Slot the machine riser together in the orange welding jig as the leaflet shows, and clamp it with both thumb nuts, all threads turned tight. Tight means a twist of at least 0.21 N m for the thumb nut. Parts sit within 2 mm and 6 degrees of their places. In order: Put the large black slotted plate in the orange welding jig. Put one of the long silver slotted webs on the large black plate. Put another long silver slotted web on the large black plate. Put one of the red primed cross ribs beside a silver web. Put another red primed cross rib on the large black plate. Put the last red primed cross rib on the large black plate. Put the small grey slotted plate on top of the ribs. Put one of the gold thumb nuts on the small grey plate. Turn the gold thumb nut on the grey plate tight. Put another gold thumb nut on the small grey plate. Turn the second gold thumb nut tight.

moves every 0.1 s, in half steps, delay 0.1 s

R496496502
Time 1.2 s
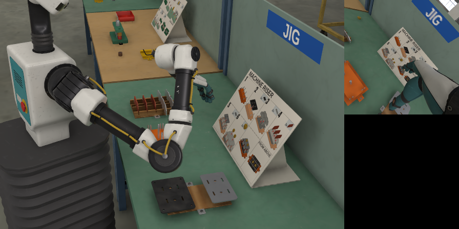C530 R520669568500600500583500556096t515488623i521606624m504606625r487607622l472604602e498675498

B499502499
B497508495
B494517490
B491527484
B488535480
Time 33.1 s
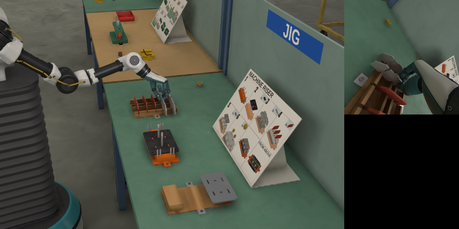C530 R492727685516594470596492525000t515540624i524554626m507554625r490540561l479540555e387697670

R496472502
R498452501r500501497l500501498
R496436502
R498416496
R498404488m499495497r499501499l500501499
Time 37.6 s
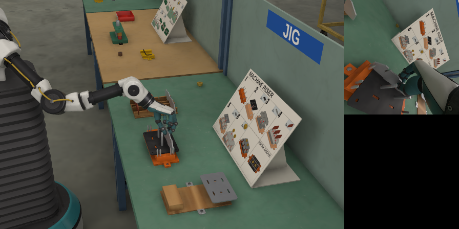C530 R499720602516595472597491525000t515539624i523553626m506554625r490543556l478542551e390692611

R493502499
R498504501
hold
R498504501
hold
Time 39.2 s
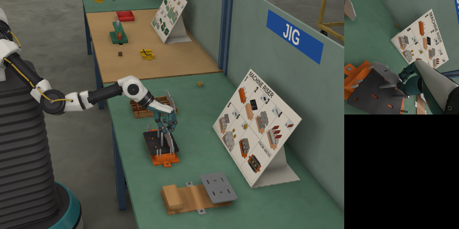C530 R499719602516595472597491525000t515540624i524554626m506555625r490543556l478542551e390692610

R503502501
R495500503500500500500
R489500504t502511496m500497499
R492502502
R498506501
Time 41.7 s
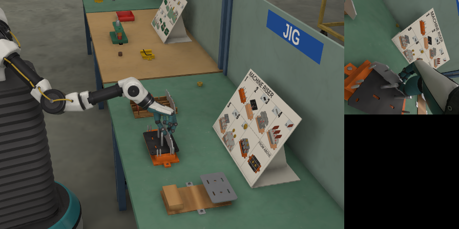C530 R499720602516595471597491524000t515540624i524553625m506554625r490543556l478542551e390692611

R496504500
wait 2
R496492500
R496484500
R496482502
hold
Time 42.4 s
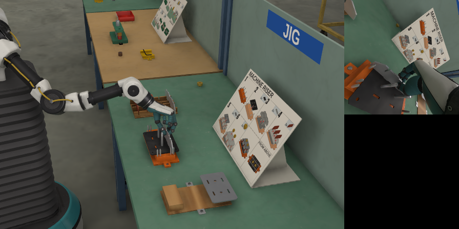C530 R499720602515595472597492524000t515539624i524553626m506554625r490543556l478542551e390692610

hold
hold
hold
R497498499
R497502499
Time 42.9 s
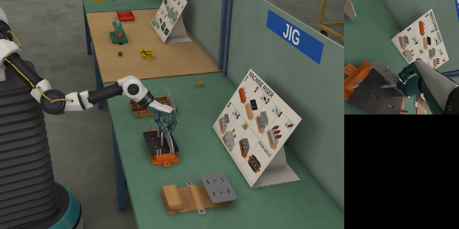C530 R499719602515595472597492524000t515539624i524553626m506554626r490543556l478542551e390692610

R494504501
R490502503
R498500501
R506500499
R503502501
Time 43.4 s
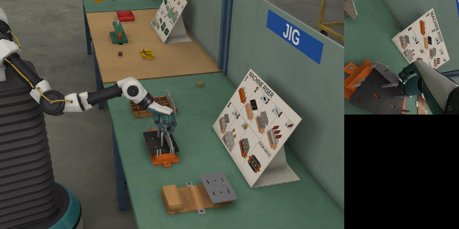C530 R499721602515595472597492524000t515540624i524554626m506554626r490543556l478542551e390692611

R496500502
R494502501
R496500500
hold
hold
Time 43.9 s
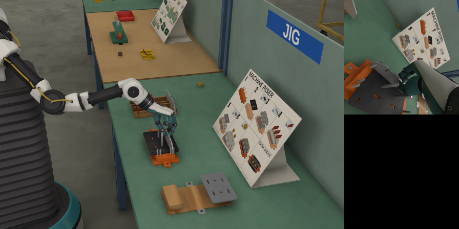C530 R499721602516595472597491524000t515539624i524553625m506554625r490543556l478542551e390692611

Rt500505499i499497499m500498499
Rt501500500i500500501m500499500
Rt500498500i500502500m500502500
Rt500496500i500505500m500504500
Rt500496500i500505500m500505500
Ri500504500
Ri500503500m500503500r500498504l500499504
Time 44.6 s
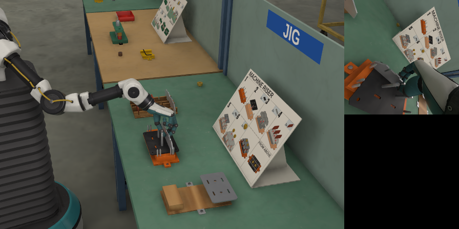C530 R499722602515595472597492524008t515535624i524558626m506558626r490543556l478542551e390692611

Rr500499504l500499503
Rt500499500r500498507l501498506
Rr500500504l500500503
R498480501r500500504l500501503
R498454501r500500502l500500502
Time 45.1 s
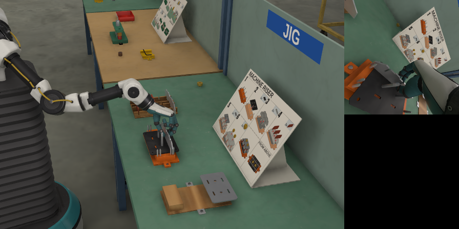C530 R499722602515595472597492524012t515533624i524560626m506560625r490541563l478540556e390692611

R499424510r500500502
R497408524502500499500
R499418553503500501500r500499501l501500501
R502452586505500502500r500499501l501500501
R505484613506500503500
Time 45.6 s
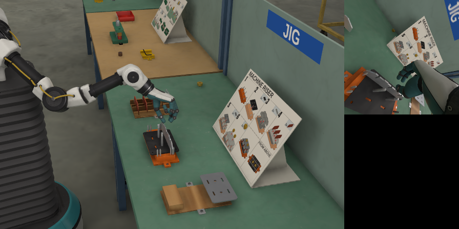C530 R499705608515595473597491524012t515533624i524560626m506560625r490541565l478540559e395689615

R505498621505500502500r500500501l500499501
R504500619505500502500
R504500614507500501500
R504500614507498501500
R503502617507498501500
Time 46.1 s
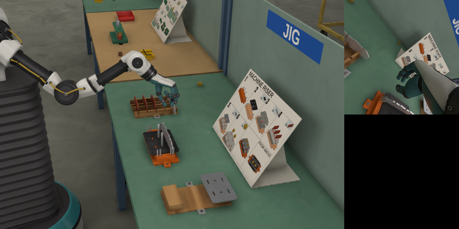C530 R500705638514597479597491524012t515533624i524560626m506560625r490540566l478539560e398692638

R505500616507500501500
R504500619507500501500
R504500619505500502500
R504502614505500502500
R503510610507500501500
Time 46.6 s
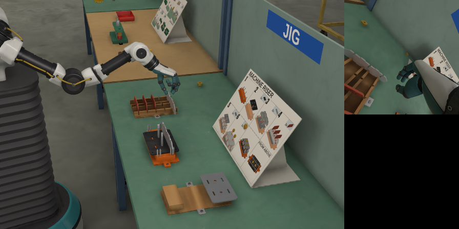C530 R502706668512598484597492524012t515533624i524560626m506560625r490540566l478539560e399688659

R503528597507500501500
R501544572
R499552539
R497542515
R497522504
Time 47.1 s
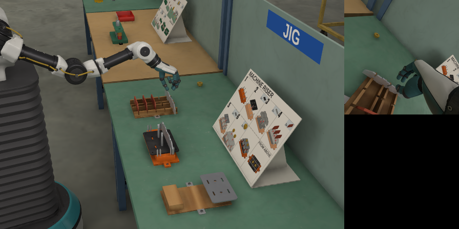C530 R502716687511599488597492523012t515533624i524560626m506560625r490540566l478539560e397686668

R498502501502498499500
hold
R496496500500500500500
hold
hold
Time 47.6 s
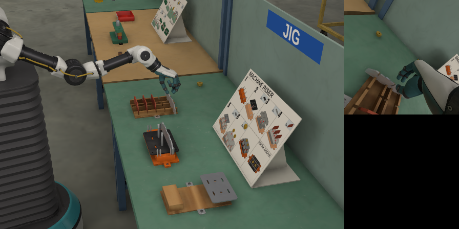C530 R502718687512599488597491524012t515533624i524560626m506560625r490540566l478539560e397686668

R496514502t500497500i499503500m500503500
R496532502
R496540502
R496530502
R496518502
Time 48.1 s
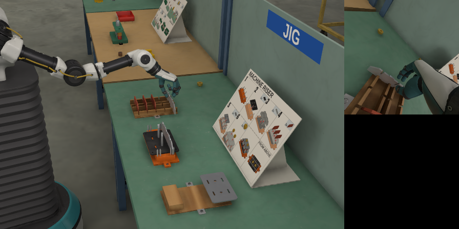C530 R502724687511599488597492524018t515530624i523563626m506563625r490540566l478539560e396687668

hold
hold
hold
Rt500505500i500493500m500495500
hold
Rt500505500i500493499m500495500
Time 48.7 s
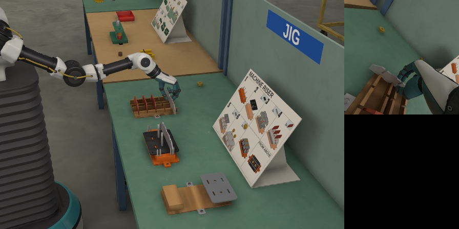C530 R502726687512599488597491524013t515532624i523560626m506561626r490540566l478539560e396687668

Rt500504500i500493499m500494500
Rt500504500i500494500m500495500
Rt500504500m500494500
Rt500501500i500498500m500497500
Rt500504498i499497498m500498498r500500499
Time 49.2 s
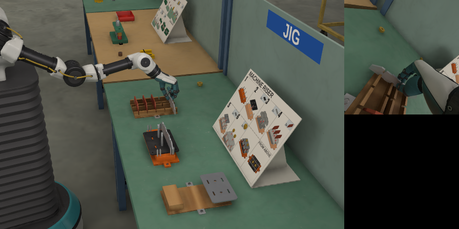C530 R502726687512599488597491524001t515537625i524553626m506554626r490540566l478539560e396687668

Rt501509496i499495497m500497497r500500497l501500498
Rt501512495i499494497m500496497
Rt501511496r500500497l501501497
Rt501510497r500500497l501500497
Ri498494498r500500497
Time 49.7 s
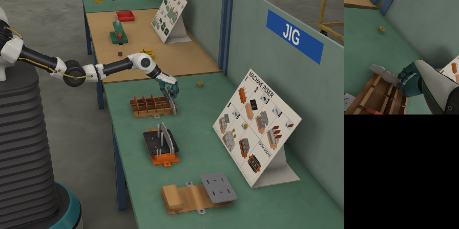C530 R502727687512599488597491524000t515538623i524552625m506553625r490540563l479539557e396687668

Rr500500497l500500498
R496486500r500500497l500500498
R496472500
R498454501r500501497l500501498
R498438501
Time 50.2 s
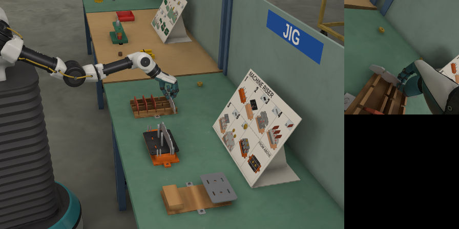C530 R502724687511599488597491524000t515538624i524553626m506553625r490540559l479539554e396687668

R496420497
R495402491r499501499l500501499
R493406470
R485428440
R480456410r500501499l500501499
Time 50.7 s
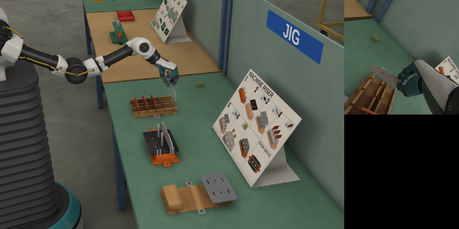C530 R502705683512599488597491524000t515538624i524552626m506553625r490542557l478541552e399685665

R477478396
R477492392
R476496394
R476496394
R475496393
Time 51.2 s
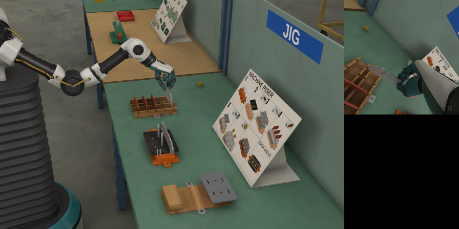C530 R497701660512599488597491524000t515538624i524552626m506553625r490542556l478542551e398691649

R477494392
R476494394
R477494392
R476496394
R475496393
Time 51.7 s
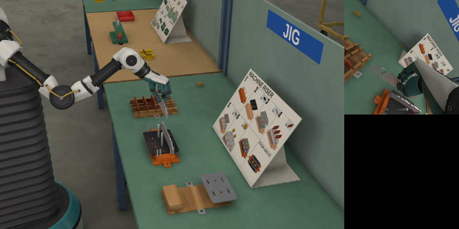C530 R492701629512599488597491524000t515538624i524552626m506553625r490542556l478542551e392692616

R475494393
R477496396
R477500401
R482514421
R487530452
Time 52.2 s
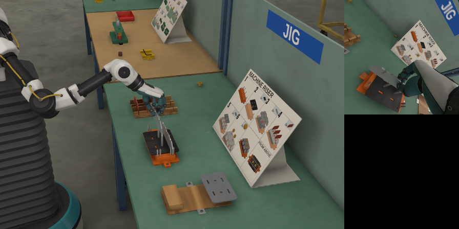C530 R488702605512599488597491524000t515538624i524552626m506553625r490542556l478542551e384684593

R493544483503500501500
R496544497
R498532501500500500500
R498512501
hold
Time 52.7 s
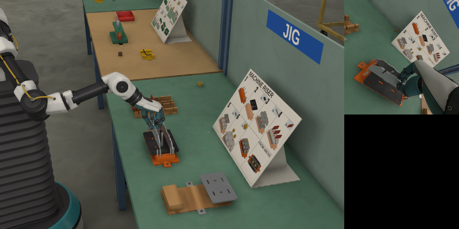C530 R487712599511599489597492524000t515538624i524552626m506553625r490542556l478542551e379684588

Rt502510497m499497499r500501500
hold
R496494502
R497496504499504498500
R497496506
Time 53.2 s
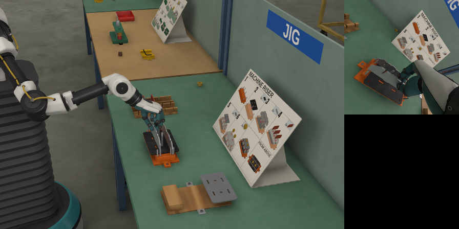C530 R486713598511599489597492524000t515538624i524552626m506554625r490543556l478542551e379684588

R497500506499504498500
R496500502
R496506502
R498508501
hold
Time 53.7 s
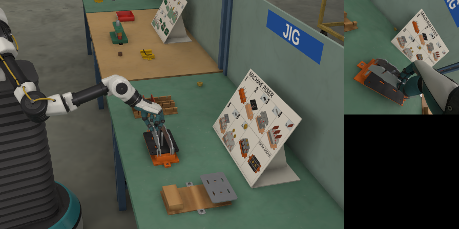C530 R486714599512599488597491521000t515538624i524552626m506554625r490543556l478542551e379685589

R496498502
hold
hold
hold
R497508499
R497522499
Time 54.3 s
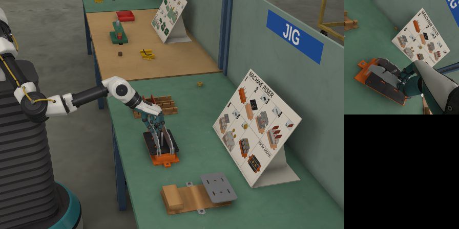C530 R486716599512599488597491521000t515538624i524552626m506554625r490543556l478542551e379686589

R501522502i498493497
R504508503
R496500502
R488502500
R493504499
